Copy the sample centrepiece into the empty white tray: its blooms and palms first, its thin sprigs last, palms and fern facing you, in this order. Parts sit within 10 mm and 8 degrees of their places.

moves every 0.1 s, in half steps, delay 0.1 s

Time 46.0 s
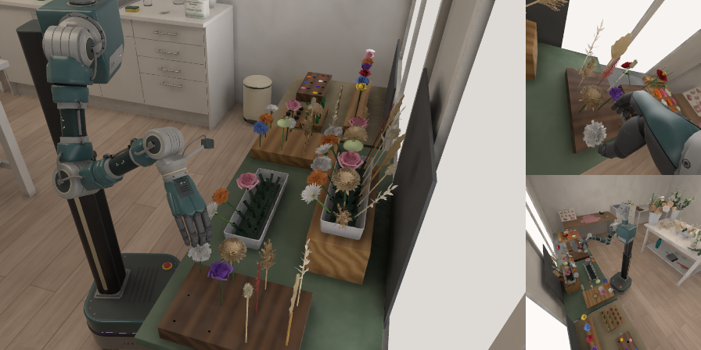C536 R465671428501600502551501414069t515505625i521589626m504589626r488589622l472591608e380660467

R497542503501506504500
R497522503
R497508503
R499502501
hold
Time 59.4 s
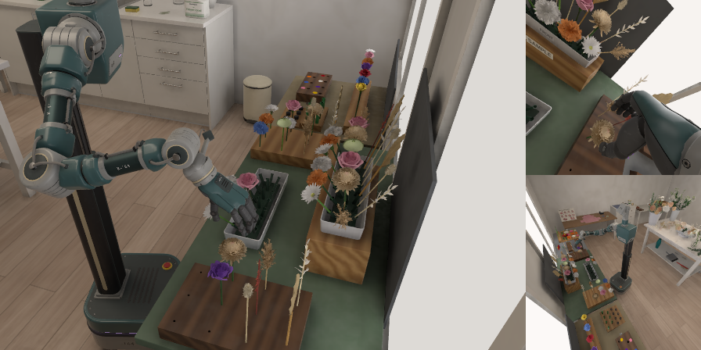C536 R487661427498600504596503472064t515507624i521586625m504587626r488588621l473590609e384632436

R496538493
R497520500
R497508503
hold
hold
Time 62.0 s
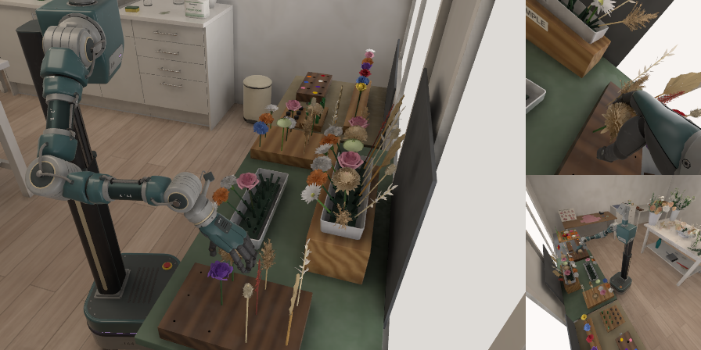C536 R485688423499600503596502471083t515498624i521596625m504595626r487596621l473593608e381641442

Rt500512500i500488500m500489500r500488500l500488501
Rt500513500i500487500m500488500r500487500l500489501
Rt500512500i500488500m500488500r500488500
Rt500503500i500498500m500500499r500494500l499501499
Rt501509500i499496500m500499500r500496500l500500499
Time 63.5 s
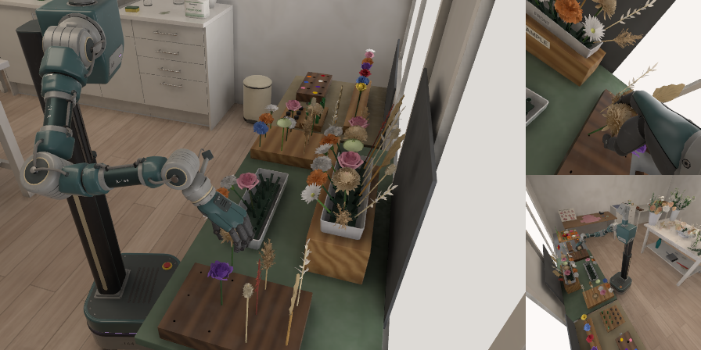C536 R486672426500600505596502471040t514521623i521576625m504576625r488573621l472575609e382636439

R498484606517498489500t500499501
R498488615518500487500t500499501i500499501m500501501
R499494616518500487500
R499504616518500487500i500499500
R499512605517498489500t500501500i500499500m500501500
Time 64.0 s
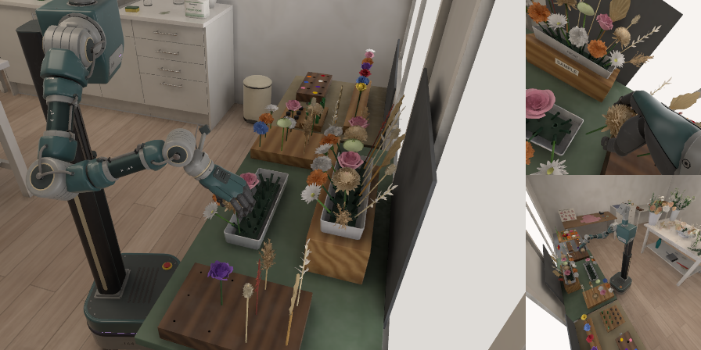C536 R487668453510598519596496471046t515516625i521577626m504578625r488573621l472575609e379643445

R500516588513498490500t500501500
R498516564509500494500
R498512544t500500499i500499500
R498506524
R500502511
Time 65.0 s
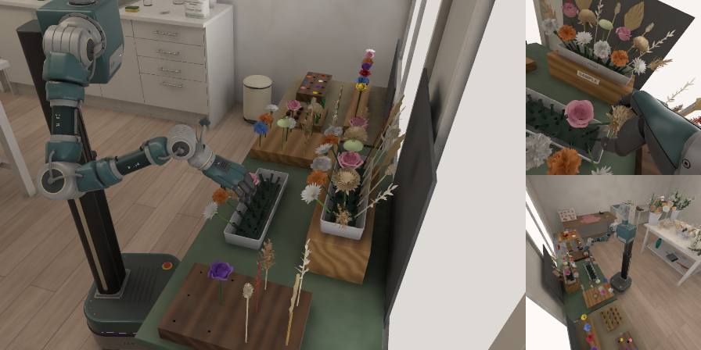C536 R488672471515595527595493471046t515516625i521577626m504578625r488573621l472575609e378652455

R496498499497498508500t500502500l500499500
R497498497496498510500
R497498500496498510500t499501500r500501500
R497498500497498511500
R497498500499498510500
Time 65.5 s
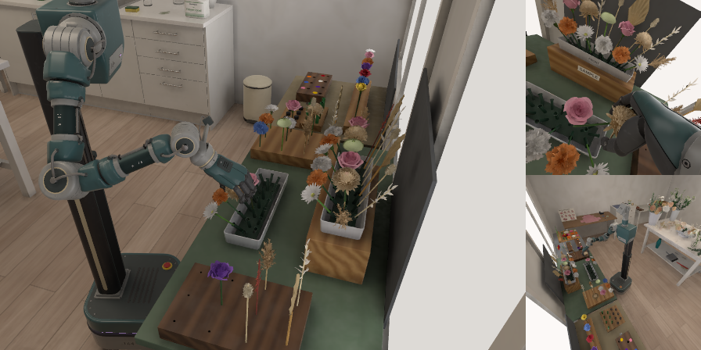C536 R487672470508597525596499473046t515516624i521577626m504577625r487573621l472574609e381650453

R497498500497498506500
hold
hold
Rt501501500
hold
hold
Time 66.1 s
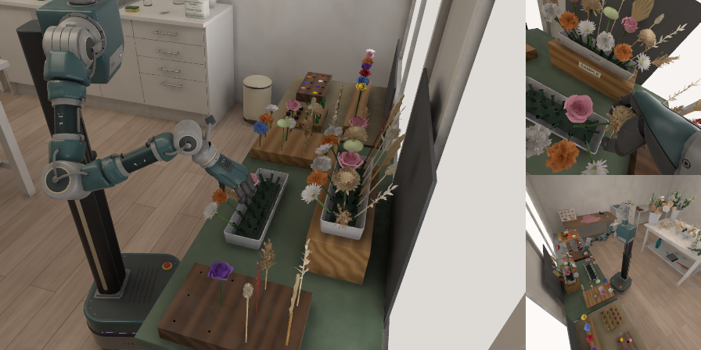C536 R487672470504597523596503474046t515516624i521577626m504577625r487573621l472574609e383649451

hold
R500500503
hold
Ri500499500
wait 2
R497498503497500500500
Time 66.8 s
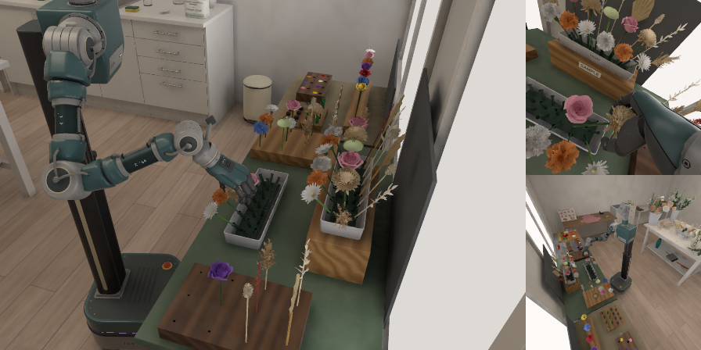C536 R487672470504597524596503474046t515516624i521577626m504577625r487573621l472574609e383649451

R496498504492502497500
R497500506482502496500
R497502508475504494500
R496502510469506491500
R496502510466506491500
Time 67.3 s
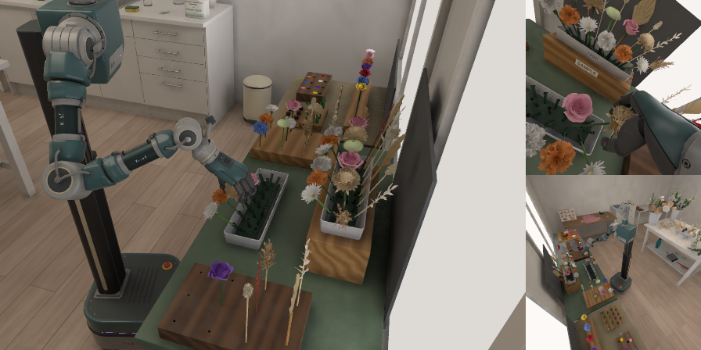C536 R487672470507599510596496472046t515516624i521577626m504577625r487573621l472574609e383650452

R497502508469504491500
R499500507475504494500
R497502506482502496500
R497500506489502497500
hold
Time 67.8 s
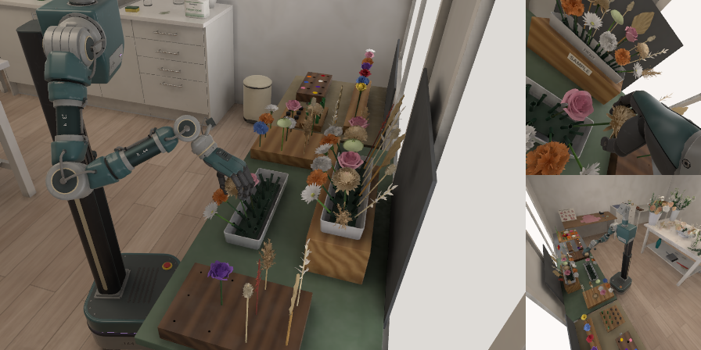C536 R487673471512598487594484471046t515516624i521577626m504577625r487573621l472574609e383652455

hold
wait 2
R497498506
R499500510501498501500
R499502510
R500506506
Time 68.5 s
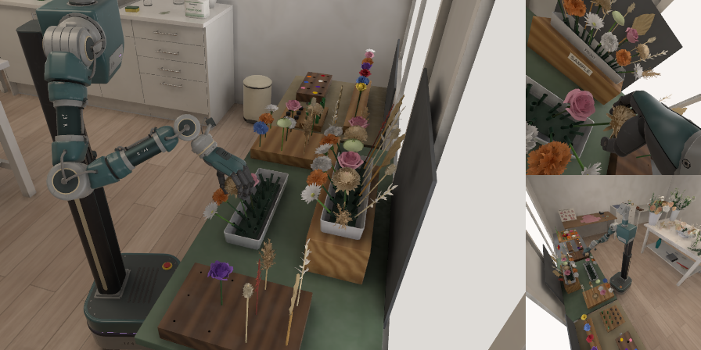C536 R487673472512598487595484471046t515516624i521577626m504577625r487573621l472574609e383653456

R500510503
R503512500
R504516496
R506520494
R504528501
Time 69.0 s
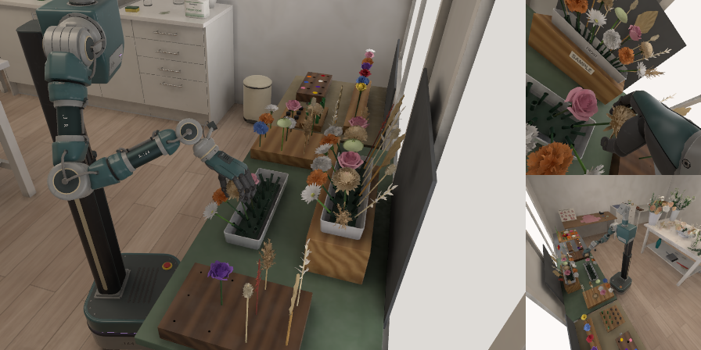C536 R488676471512598487595485471046t515516624i521577626m504577625r487573621l472574609e383653456

R504530510
R503532514
R501526516
R499520513500502500500
R499512510
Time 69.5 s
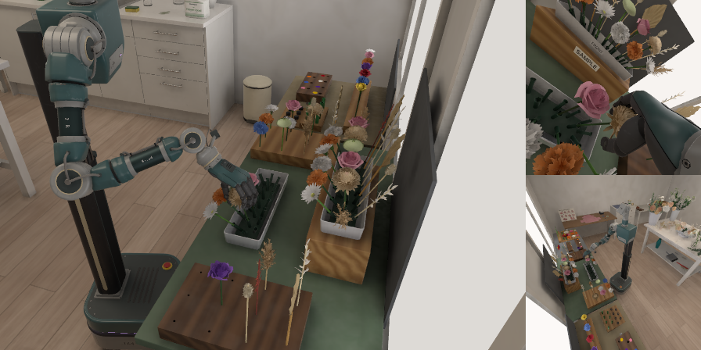C536 R489684473512598487595485472046t515516624i521577626m504577625r487574621l472574609e383655459

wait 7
Rt500501500i500499500
Rt500501500i500499500
Rt500499500i500501500m500501500r500501500l500501500
Rt500498500i500502500m500502500r500502500l500502500
Rt500497500i500503500m500503500r500503500l500503500
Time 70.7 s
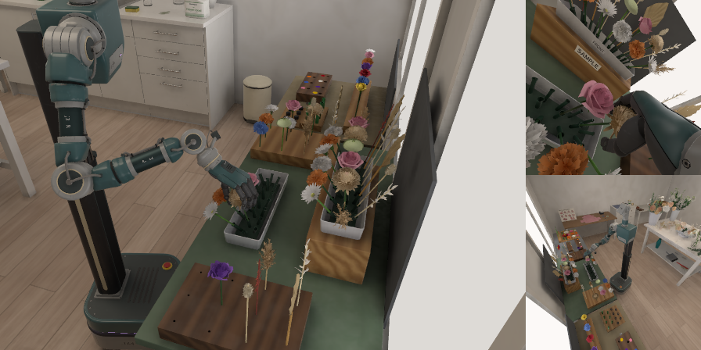C536 R489685474512598487594485471047t515515624i521577626m504577625r487574621l472574609e382656460

Rt500497500i500503500m500504500r500504500l500504500
Rt500492500i500509500m500508500r500512500l500512500
Rt500488500i500513499m500513500r500516500l501514500
Rt500489500r500514500l501511499
hold
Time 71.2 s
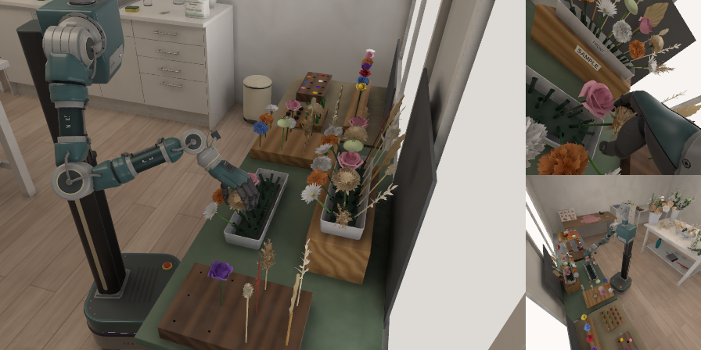C536 R489685474512598487594485471066t515506624i521588626m504587626r487586622l472587609e382656460

Rt500498500l500504498
hold
R497492503
R496482504l500499501
R493464507
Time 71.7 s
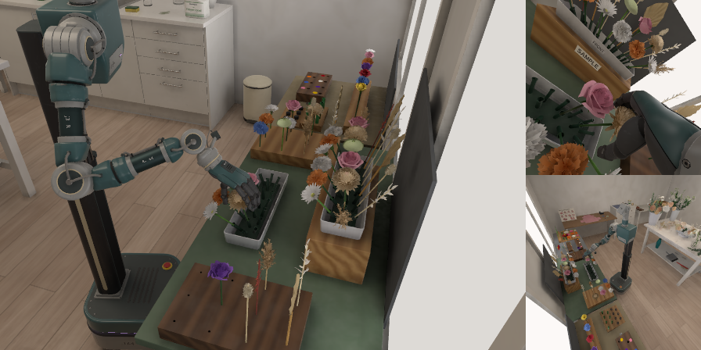C536 R489685474512598487594485471078t515500624i521593625m504593625r487594622l473594607e383656460

R490444510l500499501e511488483
R490426510l500501499
R490416510501498501500
R501420501506498506500
R521430485511496511500l499503499
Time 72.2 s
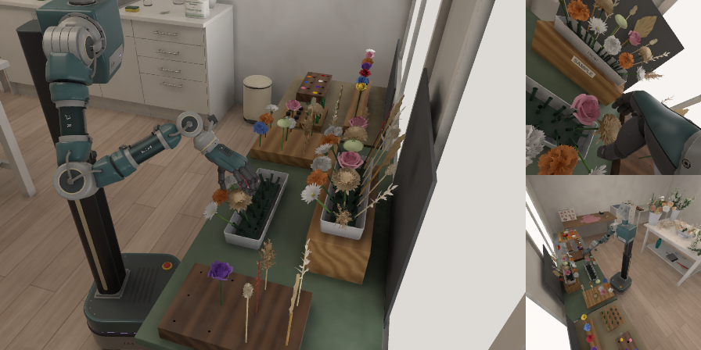C536 R488670476512599488595485471078t515500624i521593625m504593625r487594622l473592608e386653457

R538448471514496514500
R547466465513496513500
R538482471508498509500
R526490480506500503500
R513496490503500500500
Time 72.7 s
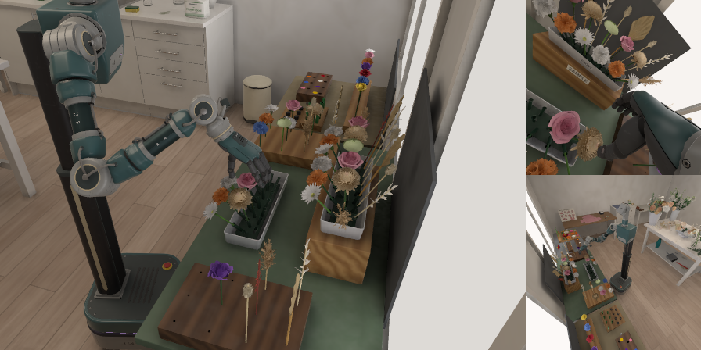C536 R496659469502600498596497473078t515500624i521593625m504593625r487594622l472595607e401648454

hold
hold
hold
B500502500
B501507500
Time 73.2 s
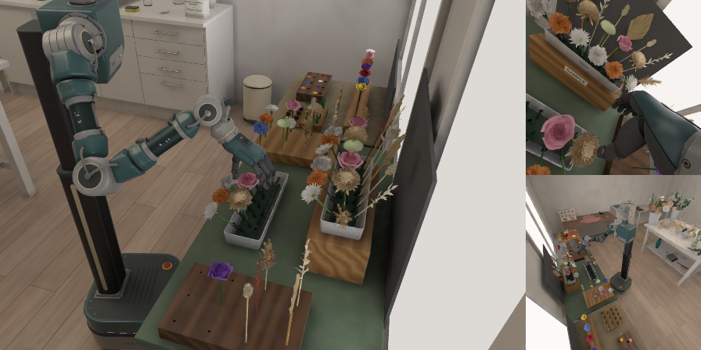C536 R498659468502600499596498473078t515500624i521593625m504593625r487594622l472595607e402647454

B503516499
B505526499
B507535499
B509543499
B510550498
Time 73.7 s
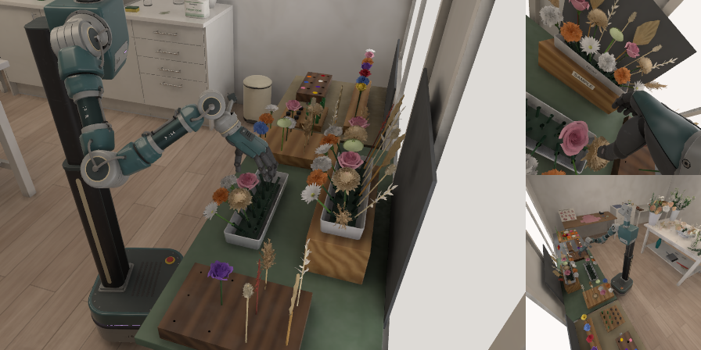C536 R500659479502600499596498473078t515500624i521593625m504593625r487594622l472595607e404647463

B511556498
B512561498
B513566498
B513570498
B514573498
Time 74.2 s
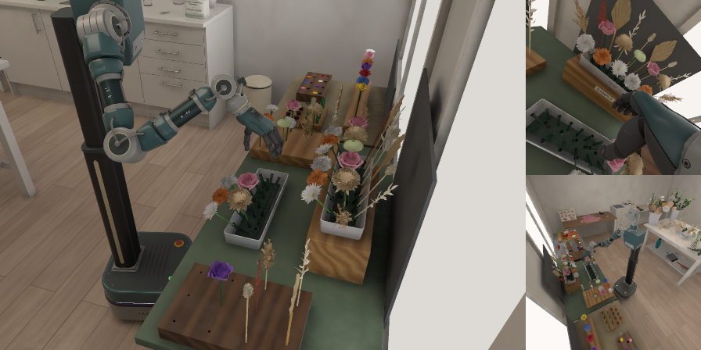C536 R505659508502600499596498472078t515500624i521593625m504593625r487594622l472595607e409647491

B514574498
B514574497
B514573497
B514572497
B514569498
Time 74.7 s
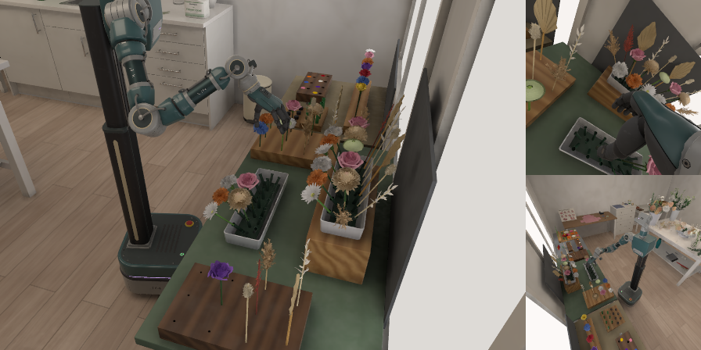C536 R512659544502600499596498471078t515500624i521593625m504593625r487594622l472595607e415647528

B513565498
B512560498
B510554498
B509547498
B507540499
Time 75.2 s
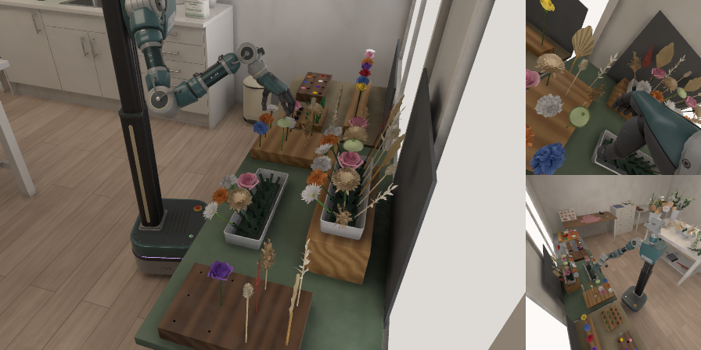C536 R519659574502600499596498470078t515500624i521593625m504593625r487594622l472595607e421647560

B506532499
B504523500
B503514499
hold
hold
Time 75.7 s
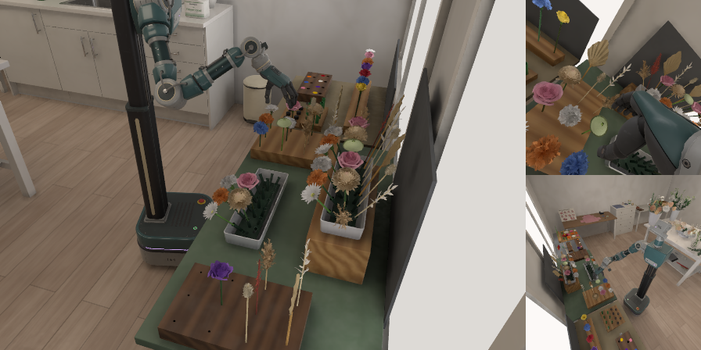C536 R521659587502600499595498470078t515500624i521593625m504593625r487594622l472595607e424647575

hold
hold
hold
hold
hold
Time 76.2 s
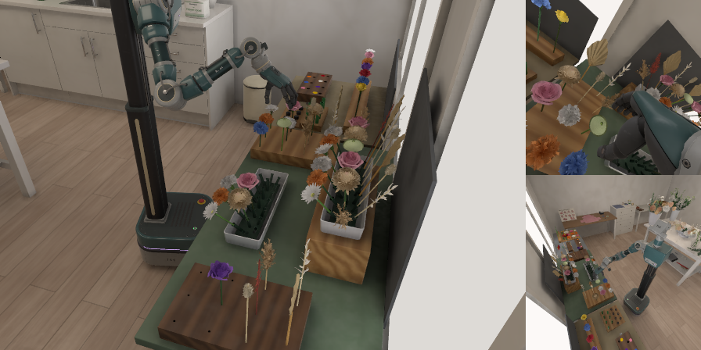C536 R521659586502600499595498470078t515500624i521593625m504593625r487594622l472595607e424647575

hold
hold
R503510500t500503500i500495500m500497500r500497500l500497501
R509522497501500501500t500505500i500494500m500495500r500495500l500496502
R514540492504498504500m500495500r500495500
R517548489506498506500t500502500i500497500m500499500l500498501
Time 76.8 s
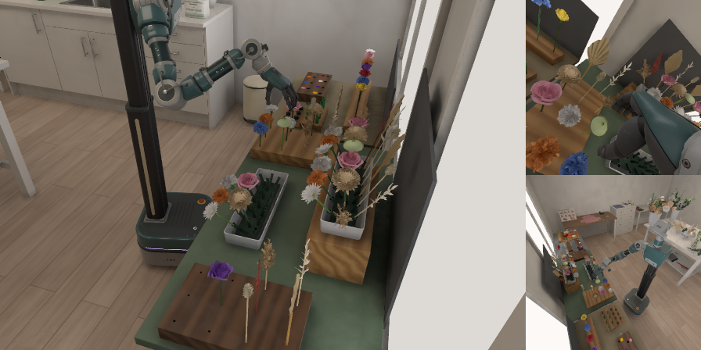C536 R522661586502600499595498470072t515503624i521589625m504591625r487591622l472592608e424648575

R514544492506498506500t500508500i499495501m500498500
R507530499t500502500i500499501m500499500
Ri500502500
R497504503
Rt500498500
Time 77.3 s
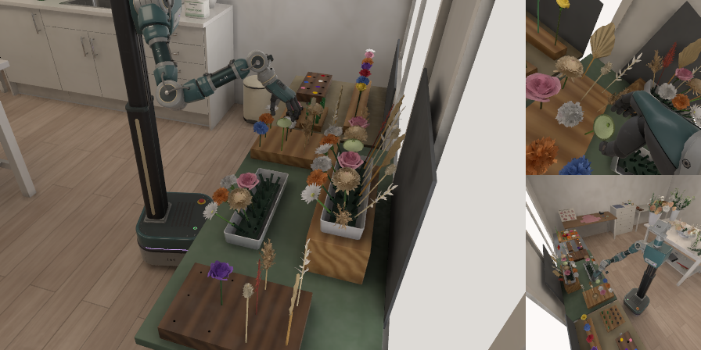C536 R525670584498600503596503471064t515508624i521586626m504588625r487588622l472590609e425649577

Rt500499500
hold
R497504503
R500514506
R500532506
R500552506
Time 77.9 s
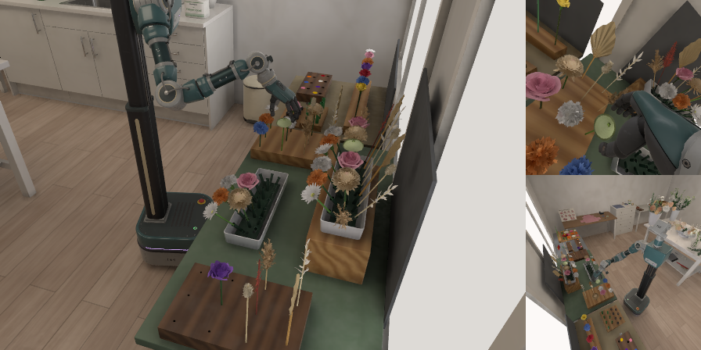C536 R525671584498600503596503471066t515507624i521588625m504588625r487588622l472590609e424649577

R499556504
R499540504
R497522503
hold
hold
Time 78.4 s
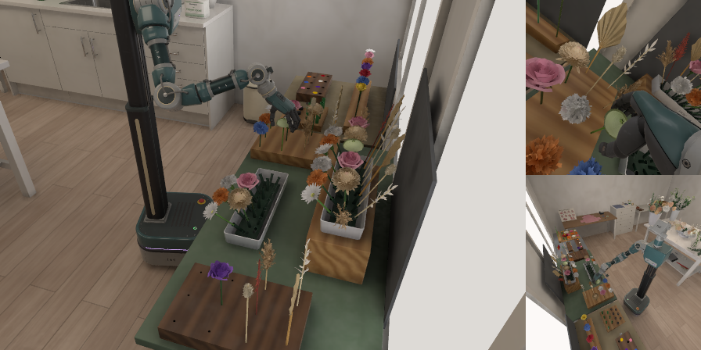C536 R525682585498600503596503472066t515507624i521588625m504588625r487588622l472590609e422652579

hold
Rt500502500i500497500m500497500r500497500l500498500
Rt500508500i500491500m500492500r500492500l500492500
Rt500511500i500487500m500488500r500488500l500489500
Rt500511500i500488500m500488500r500488500l500489500
Rt500510500i500489500m500489500r500489500l500490500
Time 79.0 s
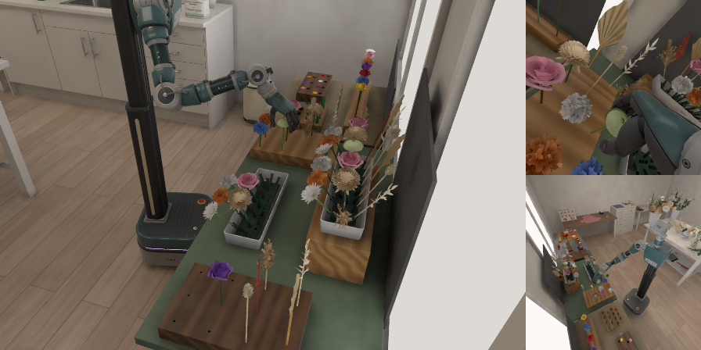C536 R525683585498600503596503472052t515513625i521579625m504580626r487581622l472582609e422652580

Rt500508500i500495500m500495500r500495500l500495500
Rt500503500i500497500m500496500r500496500l500496500
Rt500499500m500499500r500497500l500497500
Rt501504499i500496499m500498499r500494500l500494500
Rt501508498i500495499m500498499
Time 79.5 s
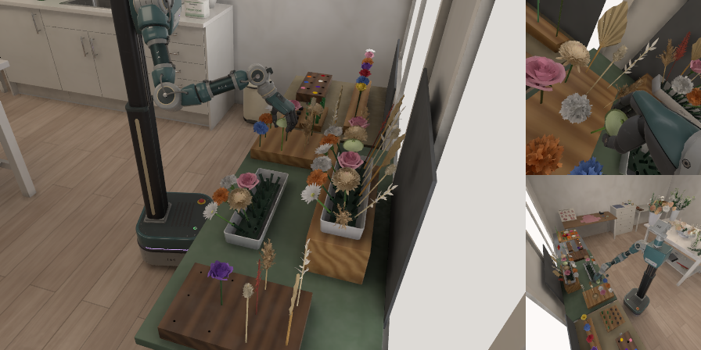C536 R525682585498600503596503472033t515522625i521570625m504569625r487570622l472572609e422652580

R499496501
R499486501t500507499i500496500m500498500r500497500l500498500
R499472501i499495499r500498500
R499450501i499494499l500498500
R497434500m500499500r500499500
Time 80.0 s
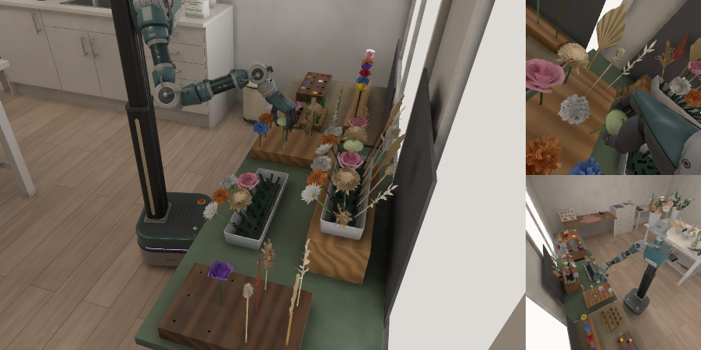C536 R525680585498600503596503471027t515526624i521568625m504567625r487564622l472566609e422651579

R493430487t501504500i500496500
R486438472499500499500t501503500i500497500
R478454443t501501500i500498500
R469468418497500497500
R464482401497500497500m500501500
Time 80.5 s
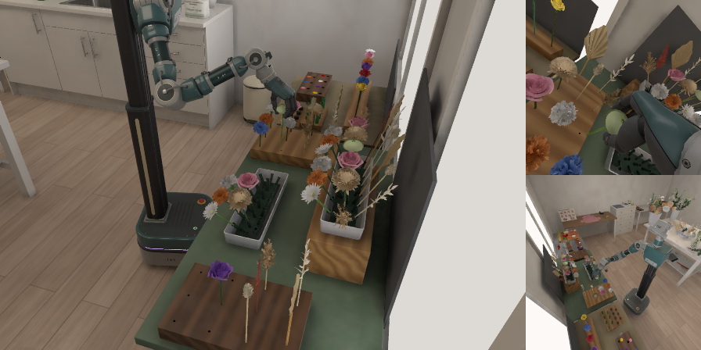C536 R523665579499600503596502471027t515525624i521568625m504566625r487563622l472565609e423646573

R461488398497500497500t500501500
R462488397499500496500i500499500
R462488397496500496500t499500500
R462488397496500496500
R462490397496500496500
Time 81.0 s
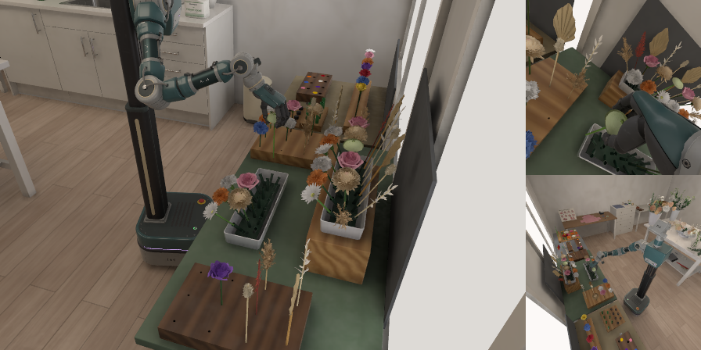C536 R514662552502600501596498471028t515524624i521568625m504567625r487563622l472565609e411640564

R462494397t501500500i500499500
R462500397496500496500
R462504397
R464506401496500496500
R468508416
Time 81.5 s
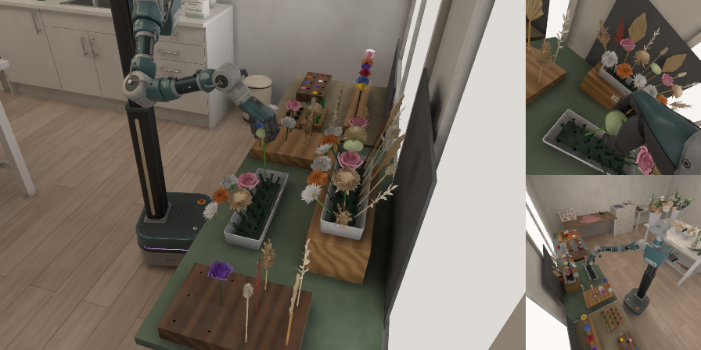C536 R506662528505600499596495471029t515523624i521568626m504567625r487563622l472565609e404635559

R473508433
R482506456499502499500
R489502472
hold
hold
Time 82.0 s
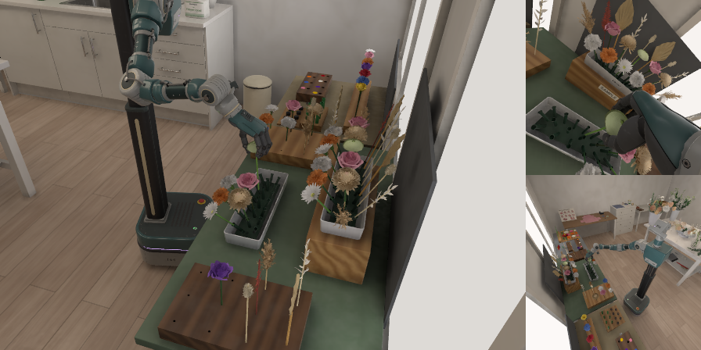C536 R499664509507600498595493471029t515523624i521568626m504567625r487563622l472565609e403632558

R497498503
hold
hold
R494512508497500497500
R490522513496500496500
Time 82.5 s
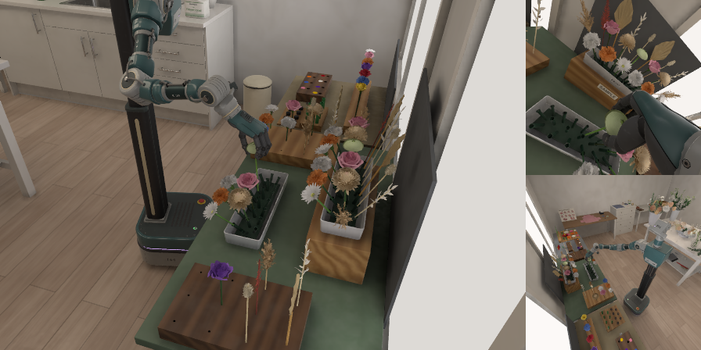C536 R499664508507600497595493471029t515523624i521568626m504567625r487563622l472565609e403632557

R490528510496500496500
R497522503
R503520497
R504520493
R503526497
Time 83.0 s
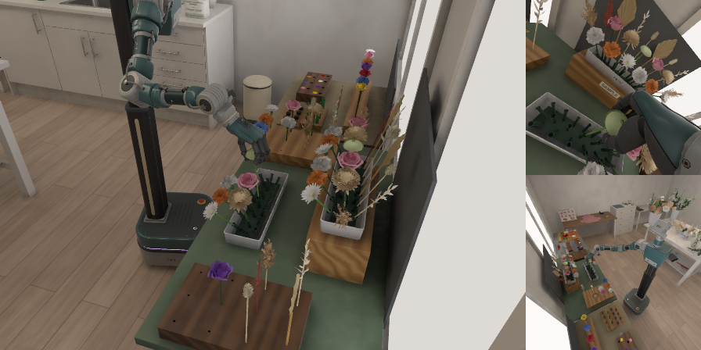C536 R498671509509599495595490471029t515523624i521568626m504567625r487563622l472565609e402636560

R500532500
R499532504
R499528504
R497520506
R499512504
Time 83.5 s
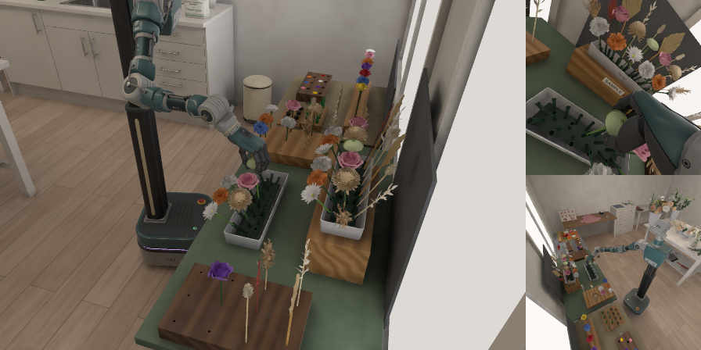C536 R499679509509599495595490471029t515523624i521568626m504567625r487563622l472565609e403638562

R497506503
hold
hold
hold
hold
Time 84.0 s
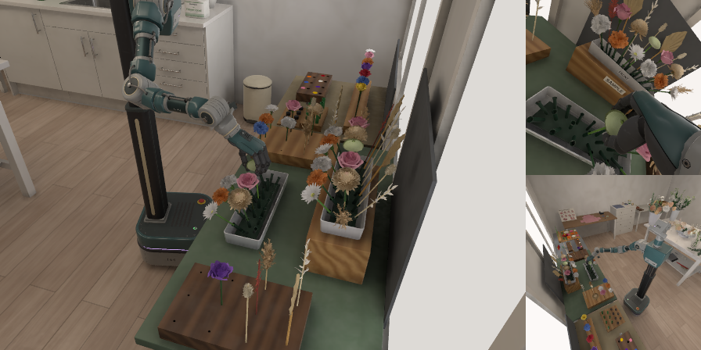C536 R499680509509599495595490471029t515523624i521568626m504567625r487563622l472565609e403638562

hold
hold
hold
Ri500500499
Rt500499500i500499500
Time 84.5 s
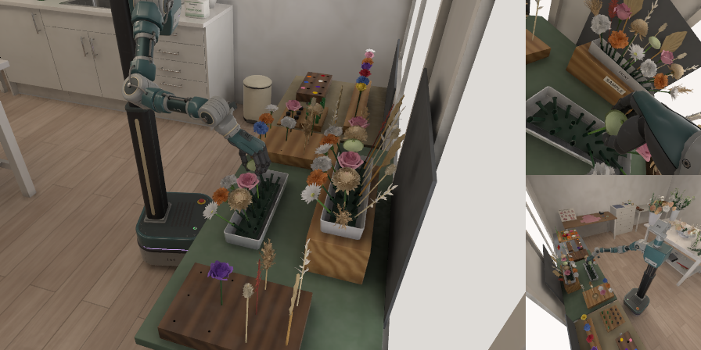C536 R499680509509599495595490471029t515523624i521568626m504567625r487563622l472565609e403638562

Ri500501500m500501500r500501500l500501500
Rt500498500i500502500m500502500r500502500l500502500
Rt500497500i500503500m500503500r500503500l500503500
Rt500497500i500503500m500504500r500504500l500504500
Rt500492500i500509500m500509500r500511500l500512500
Rt500488500i500514500m500514500r500517500l499519500
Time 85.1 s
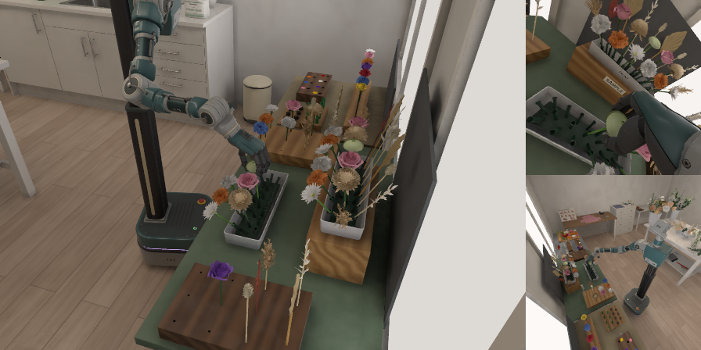C536 R499680509509599495595490471035t515520624i521571625m504570625r487566622l472568609e403638562

Rt500491500i500512500m500512500r500515500l501514500
Rt500495500r500510500
Rl501503500
hold
hold
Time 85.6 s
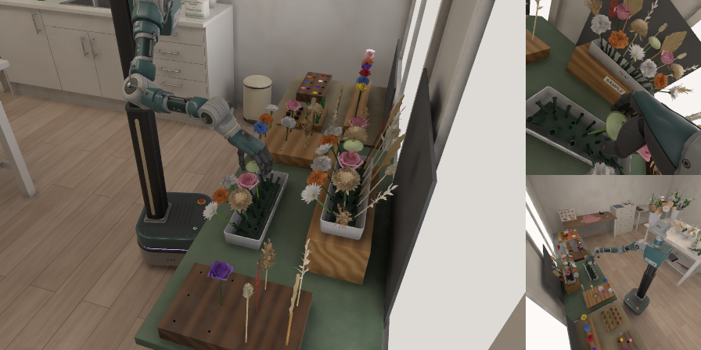C536 R499680509509599495595490471060t515509624i521585625m504584625r487584622l473586610e403638562

hold
R496492504
R496480504l500501499
R494460506
R493442507l500500499
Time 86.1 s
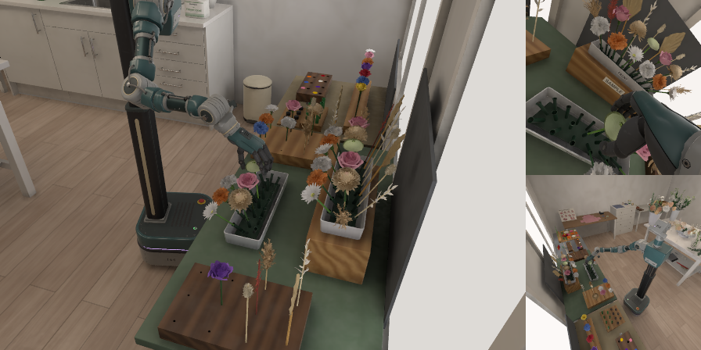C536 R499678509509599495595490471061t515509624i521585625m504584625r487585622l472588609e403638562

R496436518
R503444537500498500500l500499500
R514464565501494501500
R522482591500490503500
R525498608501486504500
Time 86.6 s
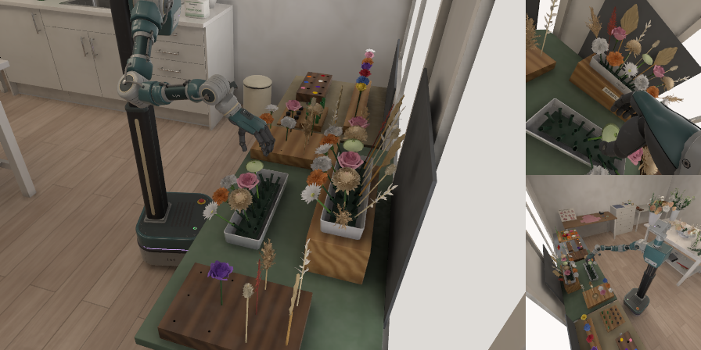C536 R500666518509600495596490473061t515509624i521585625m504584625r487585622l472587609e400636560

R521510615501484504500
R512516615503482503500
R502522616503480503500
R492524615504480504500
R487526614503480506500
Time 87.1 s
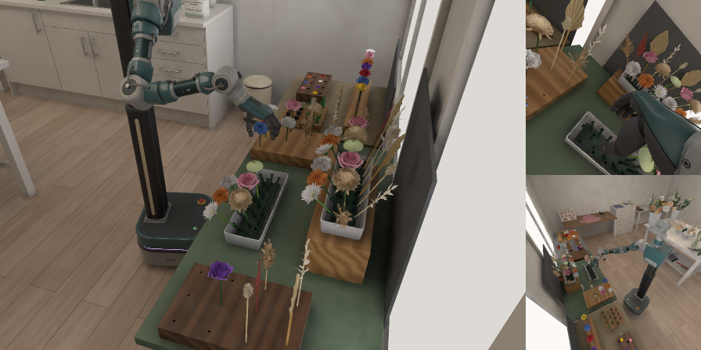C536 R504668543507600497599493486061t515509624i521585625m504584625r487585622l472587609e399640564

R489526614503480506500
R495524615503480503500
R506520612503480503500
R522514610503480503500e535522521
R542506605503482506500e561520522
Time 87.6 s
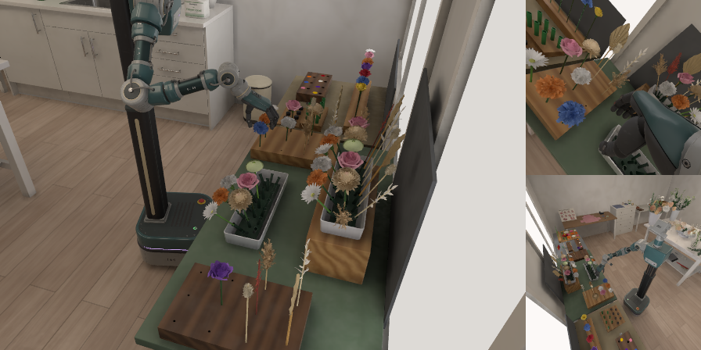C536 R504675574503600500600497505061t515509624i521585625m504584625r487585622l472587609e398645569

R559500596503482506500e580516522
R572496587503482503500e590510523
R579496577503484503500e596508529
R576498565501488501500
R566502553501492501500
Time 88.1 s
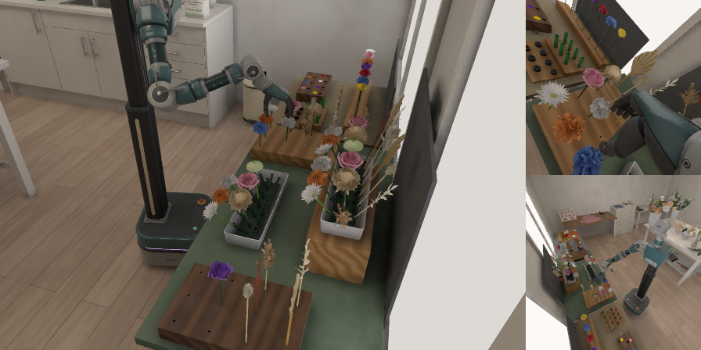C536 R519675595499600502598501519061t515509624i521585625m504584625r487585622l472587609e418649575

R546508538
R527512521
R511512511
R501506504
hold
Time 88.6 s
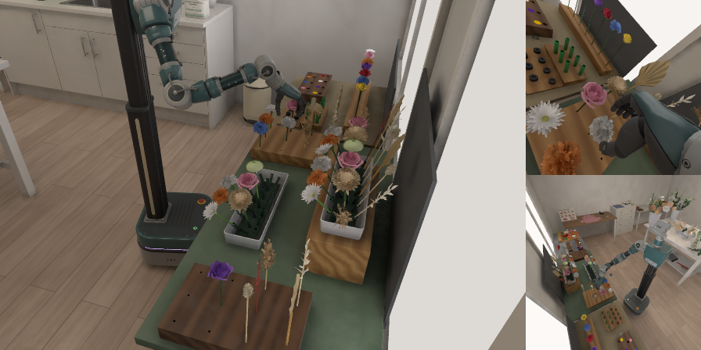C536 R530677604498600503597501523061t515509624i521585625m504584625r487585622l472587609e430650581

hold
hold
R499506501t500496500i500505500m500505501r500505500l500504500
R500518503
R499536504m500504500
R499550504i500501500l500501500
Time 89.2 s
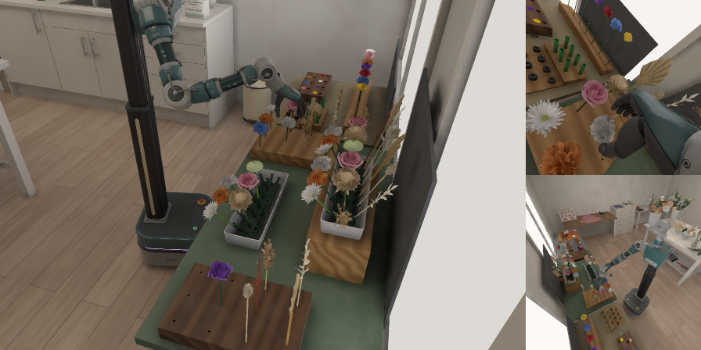C536 R531679604498600503597501523067t515506624i521589625m504588626r487589622l472591609e430650582

R497554503
R497548503
R499534501
R499522501
hold
